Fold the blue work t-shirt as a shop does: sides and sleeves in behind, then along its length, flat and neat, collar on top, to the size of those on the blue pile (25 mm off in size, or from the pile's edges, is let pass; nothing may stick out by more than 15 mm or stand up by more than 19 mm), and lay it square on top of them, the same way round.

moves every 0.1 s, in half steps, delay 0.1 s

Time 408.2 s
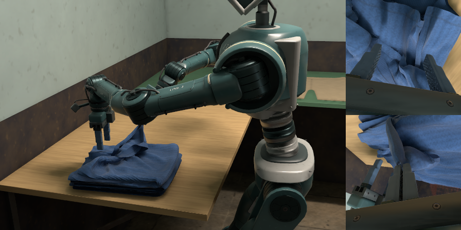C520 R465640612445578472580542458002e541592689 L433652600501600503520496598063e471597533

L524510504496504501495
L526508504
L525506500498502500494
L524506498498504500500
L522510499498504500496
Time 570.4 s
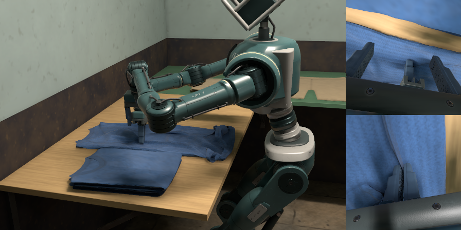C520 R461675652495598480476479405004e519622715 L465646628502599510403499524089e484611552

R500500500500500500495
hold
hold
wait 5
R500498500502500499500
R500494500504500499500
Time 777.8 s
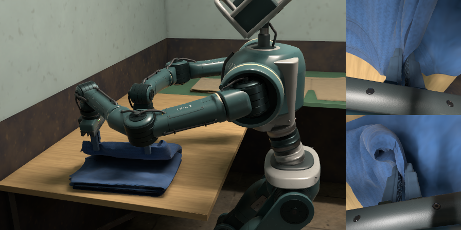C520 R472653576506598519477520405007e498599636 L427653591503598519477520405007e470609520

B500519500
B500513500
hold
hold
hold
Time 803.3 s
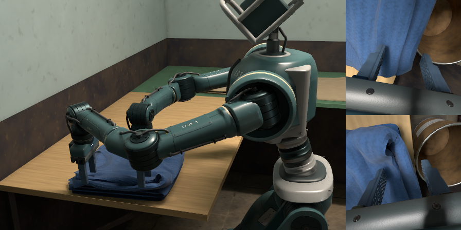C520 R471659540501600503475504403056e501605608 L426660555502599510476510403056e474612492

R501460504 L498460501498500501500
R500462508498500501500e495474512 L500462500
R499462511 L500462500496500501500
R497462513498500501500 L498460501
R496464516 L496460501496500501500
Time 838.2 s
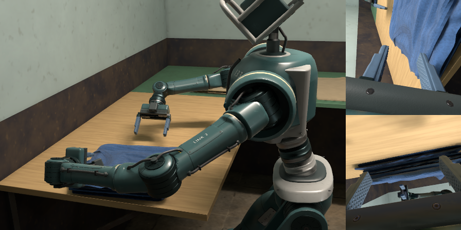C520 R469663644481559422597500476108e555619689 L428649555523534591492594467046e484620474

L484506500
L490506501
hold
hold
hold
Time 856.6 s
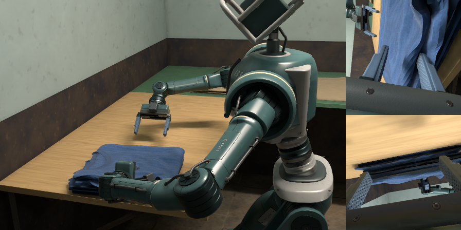C520 R469663644481559422597500476108e555619689 L464659550522534591492594467046e504619449

L503502510
L502502508
L500500506
L500500506
hold
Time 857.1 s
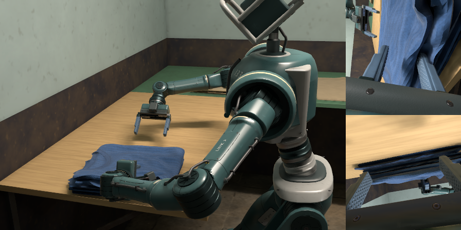C520 R469663644481559422597500476108e555619689 L464659552522534591492594467046e503620450

hold
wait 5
L500498500500502500500
L501496502
L501494504
L501492502
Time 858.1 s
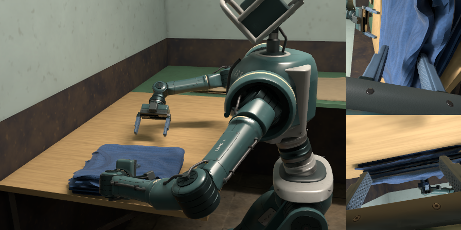C520 R469663644481559422597500476108e555619689 L464658552523534591491594467046e503620450

L500492500
L501494502500500500493
L500500500
L501504498500500500493
L501506498
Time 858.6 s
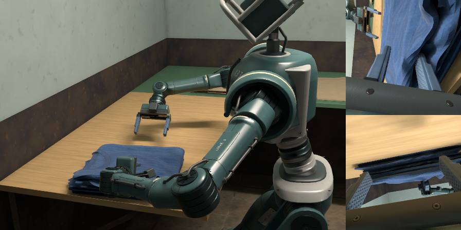C520 R469663644481559422597500476108e555619689 L464657553523534591491594467039e503619450

L499506498500500500494
L499508498
L499508498500500500494
L499506498
L499506498500500500495
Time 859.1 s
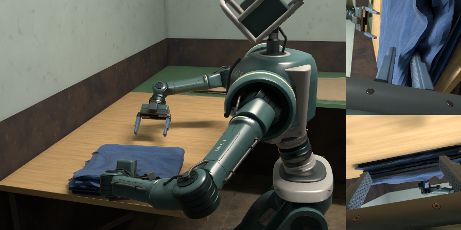C520 R469663644481559422597500476108e555619689 L464659552523534591491594467022e503620450

L499506498
L499506498500500500491
L499506498500500500491
L499506498500500500497
L499506498
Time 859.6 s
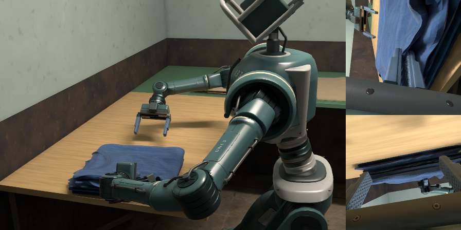C520 R469663644481559422597500476108e555619689 L464660551523534591491594467004e504620451

L499506498500500500503
L499504498
hold
hold
L500500500500500500495
hold
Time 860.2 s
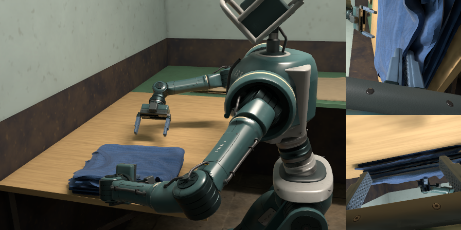C520 R469663644481559422597500476108e555619689 L464661551523534591491594467006e504621451

hold
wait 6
L499500498
L498500494
L498500492
L500498492
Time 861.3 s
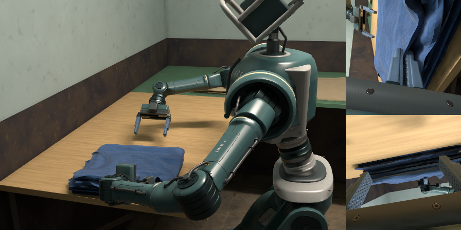C520 R469663644481559422597500476108e555619689 L464661550523534591491594467004e504621450

L500498492
L500498492
L498498492
L498498494
hold
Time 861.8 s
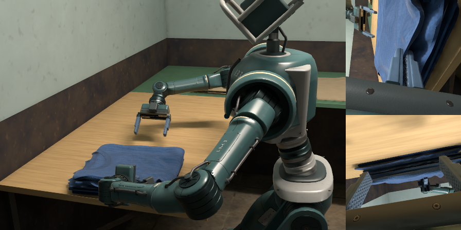C520 R469663644481559422597500476108e555619689 L464661548523534591491594467004e505620449

L499500498
hold
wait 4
L501502504
L500502506499500498510
L502500506499500498506
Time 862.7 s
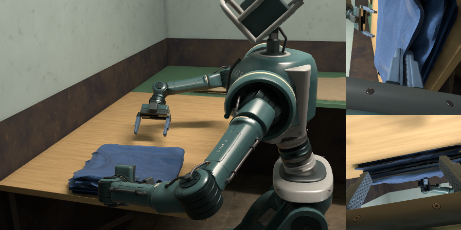C520 R469663644481559422597500476108e555619689 L464661548523534591492594467011e504620450

L501496504500500500505
L501496502
L499494502500500500509
L501494502
L501494502500500500506
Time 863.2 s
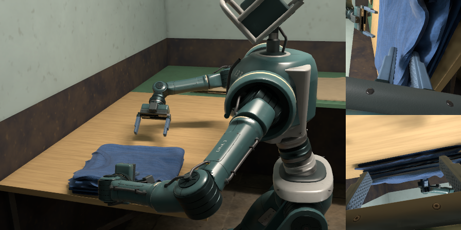C520 R469663644481559422597500476108e555619689 L464660549523534591492594467021e504620450

L501496502
L501496502500500500506
L501494502
L501494502
L500496500
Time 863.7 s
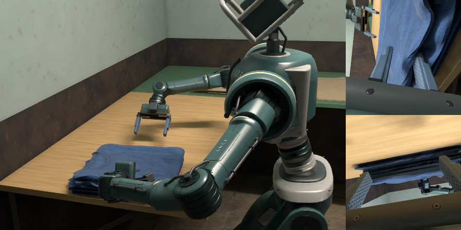C520 R469663644481559422597500476108e555619689 L464659550523534591492594467033e504620450

L499498496500500500503
L497498490
L498500486
L498498484e502488493
L496494485500500500506
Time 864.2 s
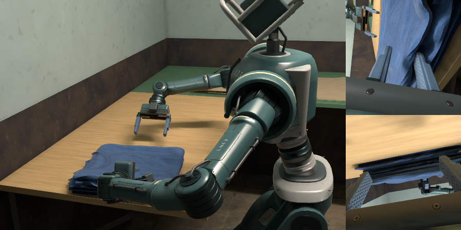C520 R469663644481559422597500476108e555619689 L463658547523534591492594467036e505618449

L495490483
L495488481
L495484483
L494482487500500500503
L497478490
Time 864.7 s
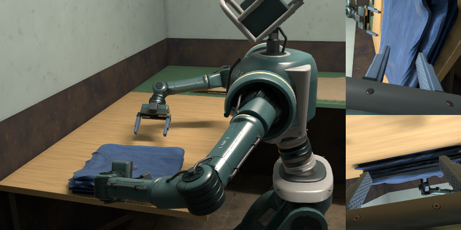C520 R469663644481559422597500476108e555619689 L462655543523534591492594467045e506616447

L498478494
L498478501
L500478508
L501480512
L502484516
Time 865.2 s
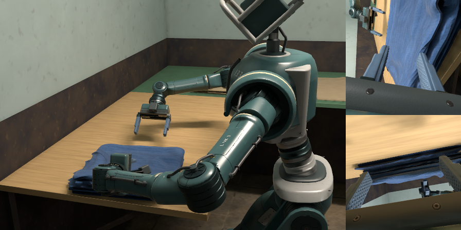C520 R469663644481559422597500476108e555619689 L462649543523535591492594466045e506613446

L503488520
L504492522
L504496524
L504500524
L504504524
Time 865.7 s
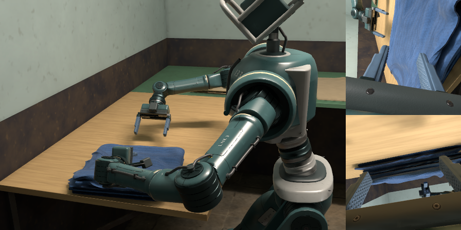C520 R469663644481559422597500476108e555619689 L463647549523534591492594467045e504614447

L504506524
L504506522
L503508520
L502514514
L502518508
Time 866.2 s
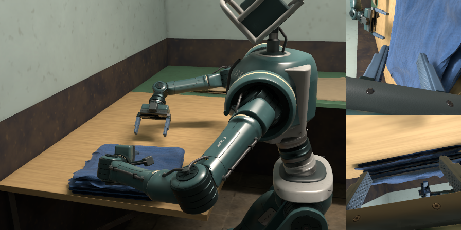C520 R469663644481559422597500476108e555619689 L464649555523534591492594467045e502617450

L501518502
L501514502
L501510502
L500508500
hold
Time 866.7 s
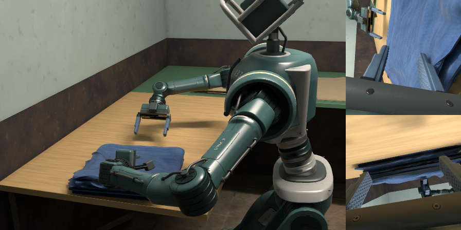C520 R469663644481559422597500476108e555619689 L464652555523534591492594467045e502619451

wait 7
L500502500
L500506500
L500508500
L501510502
L501512502e498498501
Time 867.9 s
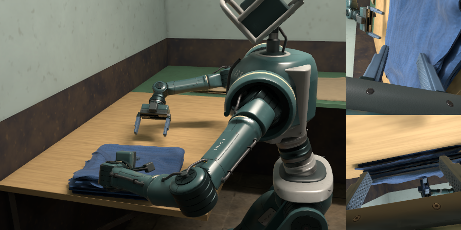C520 R469663644481559422597500476108e555619689 L464654555523534591492594467045e502619451

L500512500
L500510500501498502500
L500512500
L500512500
L500510500
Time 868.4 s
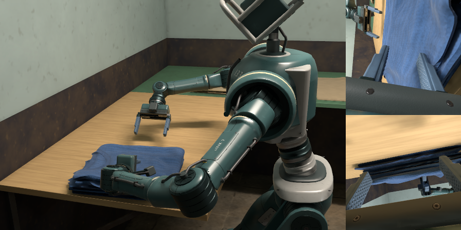C520 R469663644481559422597500476108e555619689 L464657555522534591492594467045e502620451

L500508500
hold
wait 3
L500500500
hold
hold
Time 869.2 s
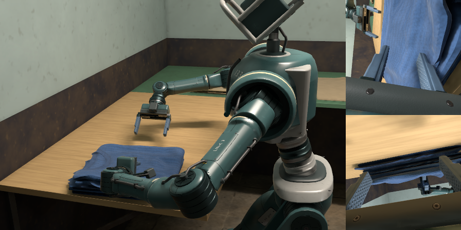C520 R469663644481559422597500476108e555619689 L464658555522534591492594467045e502620452

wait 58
L500498500
L500492500
L500484500
L500478500
L500474500
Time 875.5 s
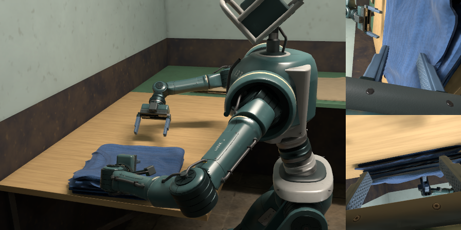C520 R469663644481559422597500476108e555619689 L464655555522534591492594467045e502619451

L499470498
L507470494
L512474491
L518478489
L522480488
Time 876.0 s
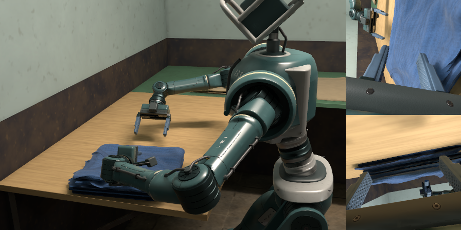C520 R469663644481559422597500476108e555619689 L466648554522534591492594467045e503616449

L526486489
L528492488
L530496488
L530498488
L530500490
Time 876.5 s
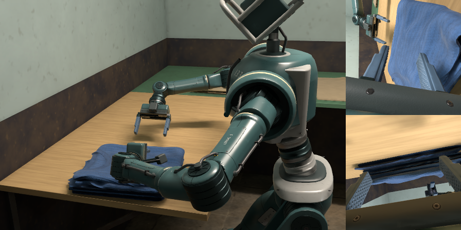C520 R469663644481559422597500476108e555619689 L474645550522534591492594467045e509611443

L530502490
L528504490
L525508491
L518514497500502500500
L510520499
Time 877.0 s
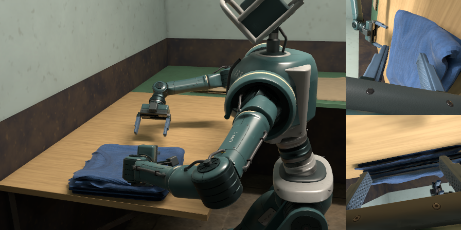C520 R469663644481559422597500476108e555619689 L481647548522534591491594467045e513608440

L504518501
L502512501
L500506500
hold
hold
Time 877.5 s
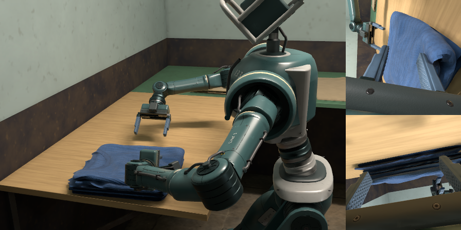C520 R469663644481559422597500476108e555619689 L481650548523534591491594467045e513609441

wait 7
L501502502
L501504502499500498500
L502508501
L505510503
L505510503
L502510501
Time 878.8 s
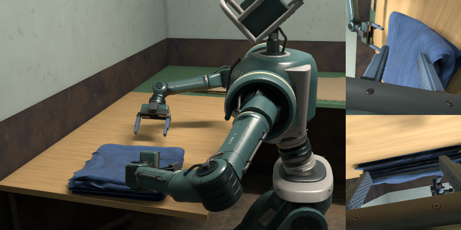C520 R469663644481559422597500476108e555619689 L482651548523534591492594467045e513610441

L502510501
L504512501
L504512501
L502512501
L502510501
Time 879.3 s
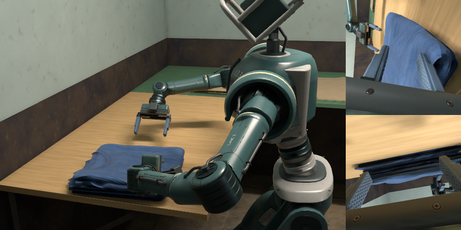C520 R469663644481559422597500476108e555619689 L483654549523534591492594467045e513612441

L502510499
L502512499
L502512499
L502508499
L502506501
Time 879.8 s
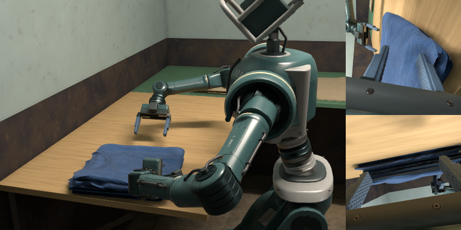C520 R469663644481559422597500476108e555619689 L483657549523534591492594467045e513612442

hold
hold
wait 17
L500496500
L500492500
L500484500
